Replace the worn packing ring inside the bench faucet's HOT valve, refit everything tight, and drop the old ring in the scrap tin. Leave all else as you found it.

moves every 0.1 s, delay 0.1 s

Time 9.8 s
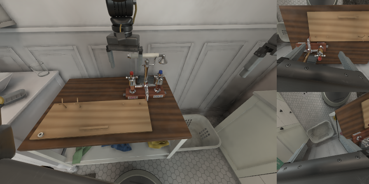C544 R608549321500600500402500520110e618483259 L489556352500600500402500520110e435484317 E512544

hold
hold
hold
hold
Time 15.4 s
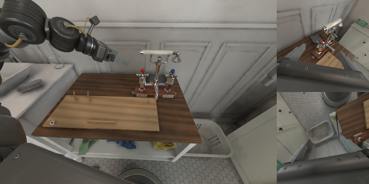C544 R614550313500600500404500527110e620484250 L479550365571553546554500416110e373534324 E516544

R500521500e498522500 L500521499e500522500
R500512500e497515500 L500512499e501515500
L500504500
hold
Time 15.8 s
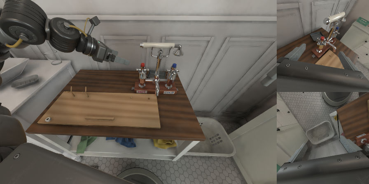C544 R614549313500600500404500527110e620483250 L479550365571553546554500416110e373532324 E516544

hold
hold
hold
L504502503500502500460
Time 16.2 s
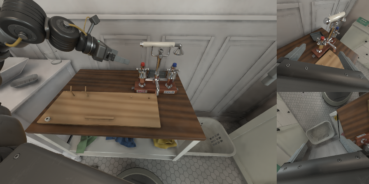C544 R614549313500600500404500527110e620483250 L479549365571553546554500416110e373532324 E516544

L509504507500505500460
L519509513500510500460
R500500500 L527513518500514500460
L533516523500518500460
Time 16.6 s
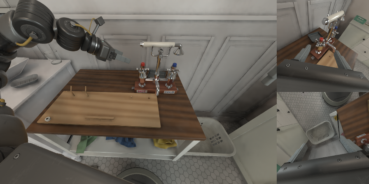C544 R614549313500600500404500527110e620483250 L486552370576553538545500410064e377535328 E516544

L536517525501519500472
L535516525501519500500
L531514522501517500500
L522510516500513500500
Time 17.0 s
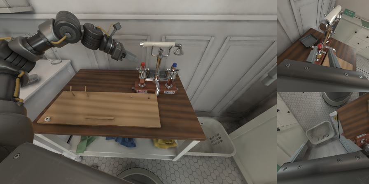C544 R614549313500600500404500527110e620483250 L499558379583553518521500402036e389539338 E516544

L514507510500508500500
L507502504
hold
L500500500
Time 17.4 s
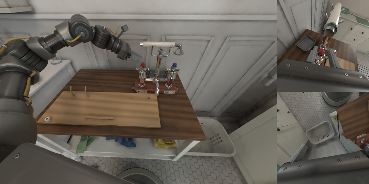C544 R614549313500600500404500527110e620483250 L503560382584553511513500401036e393539340 E516544

L499500500500500500500
hold
hold
L504501501
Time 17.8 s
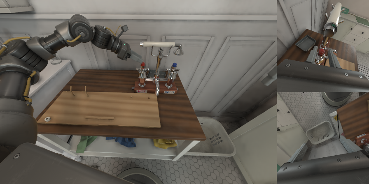C544 R614549313500600500404500527110e620483250 L503560382584553511513500401036e393539340 E516544

L508503502
L510508502
L509512502
L505513501
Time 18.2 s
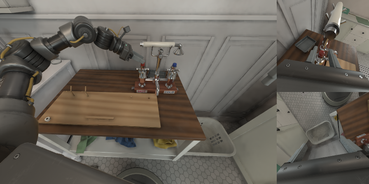C544 R614549313500600500404500527110e620483250 L506563382584553511513500401036e395541342 E516544

L501511501
L500506500
L500503500
hold
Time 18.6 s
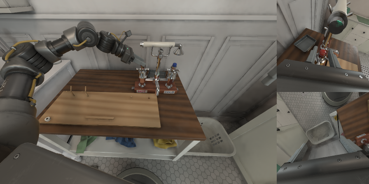C544 R614549313500600500404500527110e620483250 L506566383584553512514500401036e396542342 E516544

L500500500500500500472
hold
hold
hold
hold
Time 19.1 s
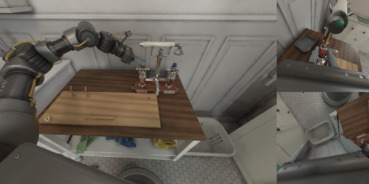C544 R614549313500600500404500527110e620483250 L506566383584553511513500401022e396542342 E516544

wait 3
L500494501
L500488501
L500479501e500485498
L499477501e501485498
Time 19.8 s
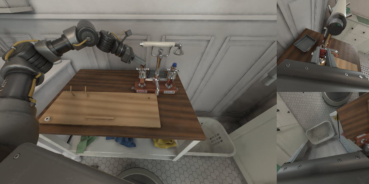C544 R614549313500600500404500527110e620483250 L506564383584553511513500401021e396541342 E516544

L495477505e501486498
L489480513500501500500e502490499
L479489527500502500500e501492499
L471501538e500495499
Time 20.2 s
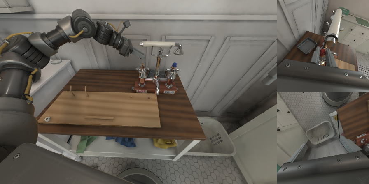C544 R614549313500600500404500527110e620482250 L504556385584553511513500401021e396536342 E516544

L467516542500502500500
L469527541
L473539534500501500500
L478548528500501500500
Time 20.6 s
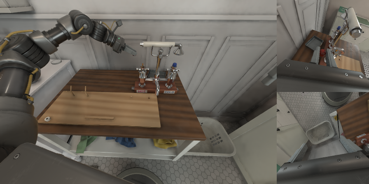C544 R614549313500600500404500527110e620482250 L493560400584553509510500401021e397536342 E516544

L483555521500502500500
L487558516500502500500
L491559511500502500500
L493560508500502500500
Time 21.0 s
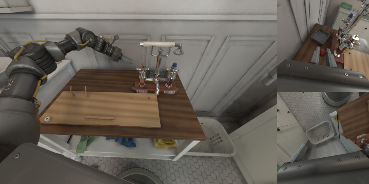C544 R614549313500600500404500527110e620482250 L485582409585553506508500400021e400547344 E516544

L496557505
L498553502500501500500
L499539501
L499526500
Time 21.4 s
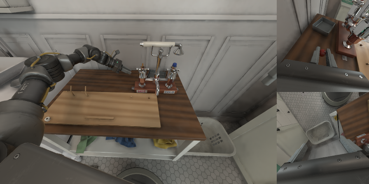C544 R614549313500600500404500527110e620482250 L484603411585553504505499400021e402557346 E516544

L500511500501501500500
L500504499
hold
hold
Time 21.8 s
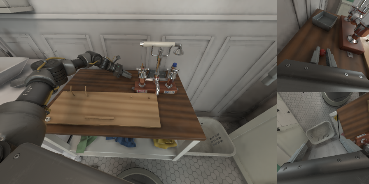C544 R614549313500600500404500527110e620482250 L484608411585553504505500400021e403558346 E516544

hold
hold
L500499500
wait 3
L500501500
L500503500
L500505500
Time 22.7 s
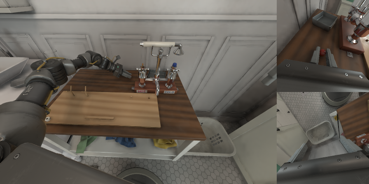C544 R614549313500600500404500527110e620482250 L484608411585553504505500400021e403558346 E516544

L500505500
L500505500
L500505499
L500506499
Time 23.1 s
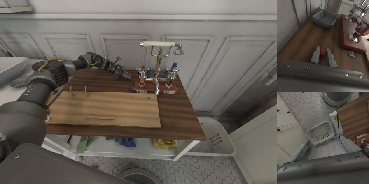C544 R614549313500600500404500527110e620482250 L484610411585553504505500400021e403560346 E516544

L500506499
L500505500
L500500500
hold
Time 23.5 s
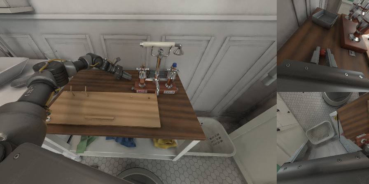C544 R614549313500600500404500527110e620483250 L484611411585552504505501400021e403560346 E516544

hold
hold
hold
hold
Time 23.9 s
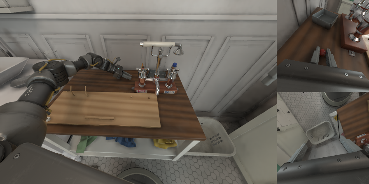C544 R614549313500600500404500527110e620483250 L484611411585553504505500400021e403560346 E516544

L500500500500500500515
hold
hold
hold
